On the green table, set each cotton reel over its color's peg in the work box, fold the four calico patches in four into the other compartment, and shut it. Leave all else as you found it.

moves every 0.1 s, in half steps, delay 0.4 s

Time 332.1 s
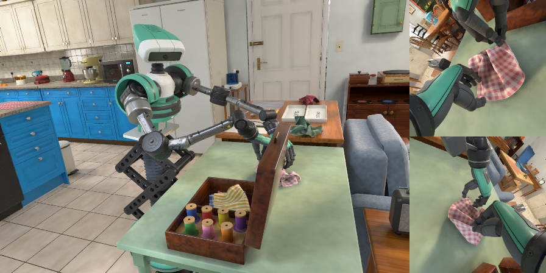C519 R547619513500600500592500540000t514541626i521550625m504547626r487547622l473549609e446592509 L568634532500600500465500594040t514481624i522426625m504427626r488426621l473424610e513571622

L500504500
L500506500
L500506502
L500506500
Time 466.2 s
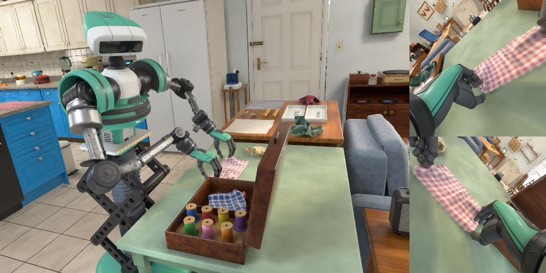C519 R493634521508600497599492489025t515527624i521567626m504567625r487567622l472570609e408599461 L512634570508600497408508538026t515474624i521433626m504433625r487433621l472431609e464563660

R494464501505494515500 L492462502503512514500
R498464500504494511500 L496462501502510510500
R498468502506494509500 L498466500502508508500
R498476500504496507500 L498474500502506508500
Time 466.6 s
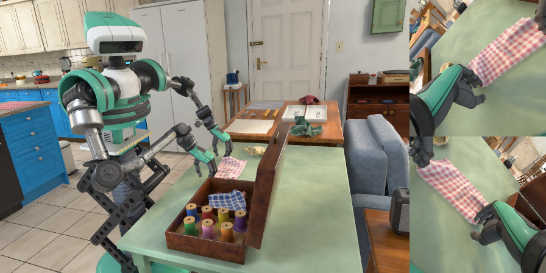C519 R487633522489599505598512486025t515527624i521567626m504567625r487567622l472570609e410599463 L507632572488599505411487543026t515474624i521433626m504433625r487433621l472431609e466559660

R498482500503498505500 L498482500501504506500
R500490500501498504500 L498490500
hold
R500500500500500500500
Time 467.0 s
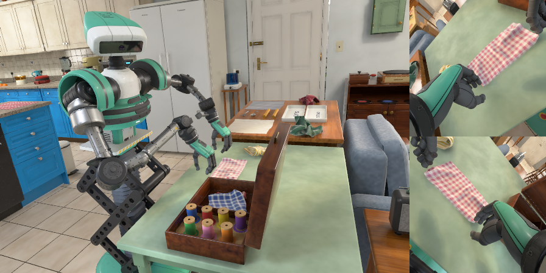C519 R486626523480598508597521490025t515527624i521567626m504567625r487567622l472570609e414597463 L506625573480598508416479550026t515474624i521433626m504433625r487433621l472431609e467556661

hold
R500498500 L500498500
R503492497502494498500 L504494499498508498500
R507486494501486496500 L508488500496516499500
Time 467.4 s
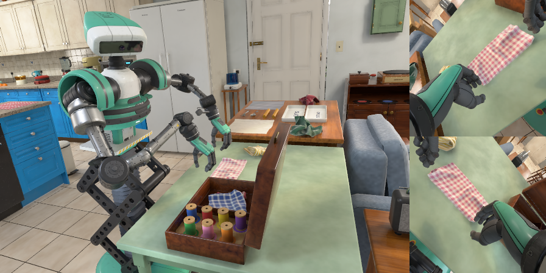C519 R486623523477597509597524492025t515527624i521567626m504567625r487567622l472570609e416596463 L505622573478597509417476551026t515474624i521433626m504433625r487433621l472431609e467555661

R512480489501478494500 L512480499493524497500
R516476486503472493500 L514474499491530496500
R517472486504470491500 L516474501491532496500
R517472486504468491500 L516474501491534496500
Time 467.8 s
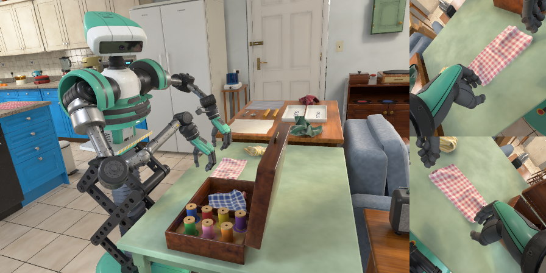C519 R486622523478597509597523495025t515527624i521567626m504567625r487567622l472570609e415596463 L506622573478597509419477554026t515474624i521433626m504433625r487433621l472431609e467555661

R519474486502468491500 L516476501491534496500
R520478488502470491500 L516478499493534497500
R519482492502470491500 L513480495493534497500
R519486492501470494500 L513484493493534495500
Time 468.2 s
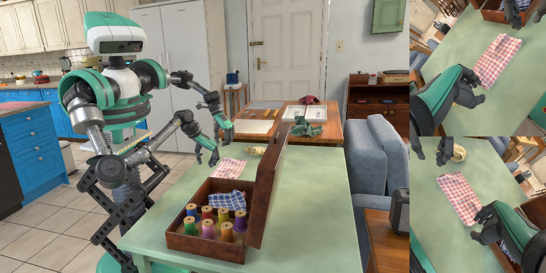C519 R490617520482598507597517515025t515527624i521567626m504567625r487567622l472570609e416593459 L509617573483598507432483572026t515474624i521433626m504433625r487433621l472431609e466551663

R521488493501468494500 L510488492493534495500
R522492495501468494500 L510492490495534495500
R522494495501470494500 L510494490495534495500
R522496497501470494500 L512494489495534495500
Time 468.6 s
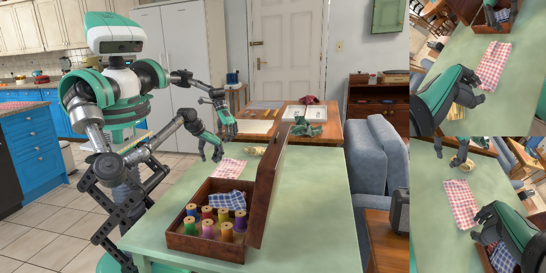C519 R494613518487599504592511537025t515527624i521567626m504567625r487567622l472570609e417590455 L512612572487599506452489587026t515474624i521433626m504433625r487433621l472431609e466549663

R522496499500468492500 L510496488495534495500
R520498498501468494500 L508498488495534495500e515516485
R520498498501468494500 L510498488495534495500e519514482
R522496497501470494500 L512496487495534495500
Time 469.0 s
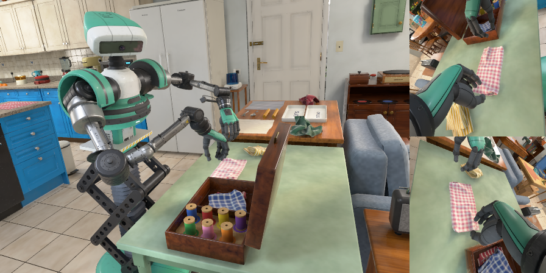C519 R499612516490600502582507557025t515527624i521567626m504567625r487567622l472570609e419588454 L515611570492600504475494597026t515474624i521433626m504433625r487433621l472431609e468552661

R520498498501472494500 L508498488497532495500
R518496498499474494500 L508498490497528495500
R514498499499480496500 L507498492497522497500
R510498500499486496500 L503498493498514498500
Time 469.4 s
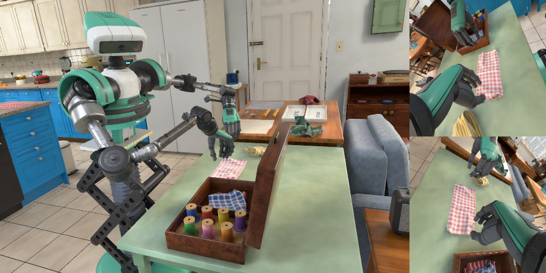C519 R503611516495600501567503574025t515527624i521567626m504567625r487567622l472570609e423585454 L517610568497600502499498600026t515474624i521433626m504433625r487433621l472431609e471556658

L502498498500508500500
hold
L500500500500500500500
hold
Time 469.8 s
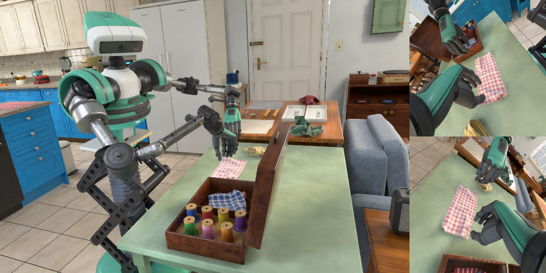C519 R507611516499600500554501584025t515527624i521567626m504567625r487567622l472570609e427584455 L519610566500600500518500598026t515474624i521433626m504433625r487433621l472431609e474559654

hold
hold
hold
R509504502502494500500t500494500i500505500m500506500r500506500l500505500 L489504498500504500500t500505500i500495500m500495500r500495500l500495500
R517510505502490500500t500489500i500511500m500511500r500511500l500510500 L481510496500508498500t500510500i500490500m500489500r500489500l500490500
